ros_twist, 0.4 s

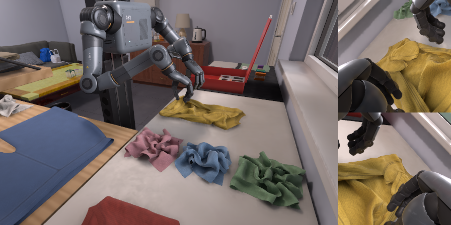R 481 -147 862, -2 -1 -100, 87 49 -2, 16, tips 17 31 123, 25 63 125, 6 63 124, -14 63 121. L 463 13 863, -3 -1 -100, -97 24 3, 16, tips 17 -31 124, 25 -63 124, 6 -63 124, -14 -63 121. Base. Camera 840 -844 1199, -46 75 -47, 85 52 0

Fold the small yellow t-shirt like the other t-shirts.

right_twist: {linear: {x: 0.015, y: 0.015, z: -0.003}, angular: {x: 0.02, y: -0.01, z: 0.33}}
right_gripper: {position: 0.025}
right_thumb: {thumb_x: 0.000, thumb_y: -0.009, thumb_z: 0.000}
right_index: {index_x: 0.000, index_y: 0.009, index_z: 0.000}
right_middle: {middle_x: 0.000, middle_y: 0.009, middle_z: 0.000}
right_ring: {ring_x: -0.001, ring_y: 0.006, ring_z: 0.000}
left_twist: {linear: {x: 0.111, y: 0.000, z: -0.001}, angular: {x: -0.01, y: -0.02, z: -0.61}}
left_gripper: {position: 0.021}
left_thumb: {thumb_x: 0.000, thumb_y: 0.004, thumb_z: 0.000}
left_index: {index_x: 0.000, index_y: -0.002, index_z: 0.000}
left_middle: {middle_x: 0.000, middle_y: -0.003, middle_z: 0.000}
left_ring: {ring_x: 0.000, ring_y: -0.003, ring_z: 0.000}
cmd_vel: {linear: {x: 0.000, y: 0.000}, angular: {z: 0.000}}
